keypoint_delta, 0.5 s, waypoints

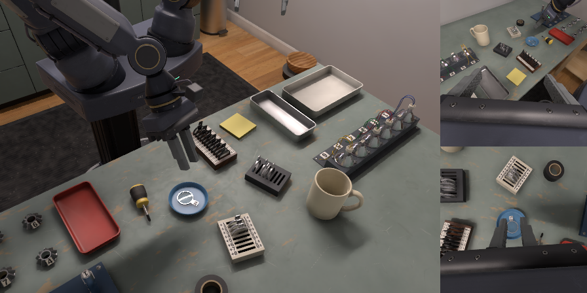R -38 531 470, 35 86 -37, -53 -14 -84, 22. L 125 382 878, -8 54 -84, -99 2 11, 110. Camera 666, 4 72 69, 100 -5 0

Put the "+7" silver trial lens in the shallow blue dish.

done
